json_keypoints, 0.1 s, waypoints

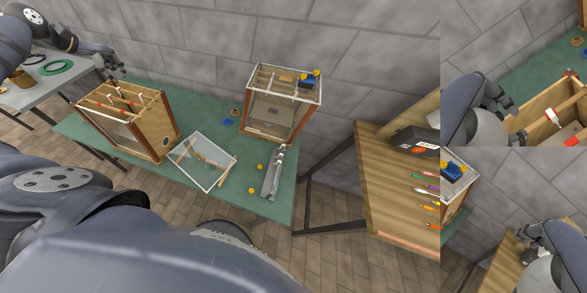R 496 -355 1274, 0 0 -100, 100 0 0, 96, tips 15 -12 123, 21 106 124, 4 106 125, -13 107 122, -28 104 102. L 478 581 1096, -1 -17 -99, -99 13 -1, 11, tips 15 -28 124, 15 -65 125, 7 -43 74, -10 -40 66, -21 -39 59. Base. Head 21 56. Camera 116 26 1418, 52 20 -83, 36 -93 0
{"right": {"points": [496.0, -355.0, 1394.1, 438.0, -355.1, 1274.1, 554.0, -355.0, 1274.1], "thumb": [15.0, -12.1, 123.1], "index": [21.1, 105.7, 124.2], "middle": [4.0, 106.3, 125.3], "ring": [-12.5, 106.7, 121.6], "little": [-28.1, 104.4, 102.2]}, "left": {"points": [479.1, 600.8, 1214.6, 462.7, 582.6, 1096.1, 493.4, 578.7, 1096.5], "thumb": [14.7, -28.4, 123.9], "index": [15.2, -65.4, 125.4], "middle": [6.7, -43.2, 74.0], "ring": [-9.7, -40.1, 65.6], "little": [-21.4, -39.0, 59.5]}, "base": [0.0, 0.0, 0.000], "head": [0.365, 0.985]}

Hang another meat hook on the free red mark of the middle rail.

{"right": {"points": [496.7, -356.1, 1393.4, 438.7, -356.0, 1273.5, 554.7, -356.0, 1273.4], "thumb": [14.9, -12.0, 123.1]}, "left": {"points": [541.8, 488.5, 1193.9, 513.1, 453.2, 1081.8, 542.8, 442.6, 1082.0], "thumb": [14.8, -27.7, 123.9], "index": [15.0, -65.0, 125.4], "middle": [6.6, -43.4, 73.6], "ring": [-9.8, -40.2, 64.9], "little": [-21.2, -39.2, 59.4]}, "head": [0.363, 0.984]}
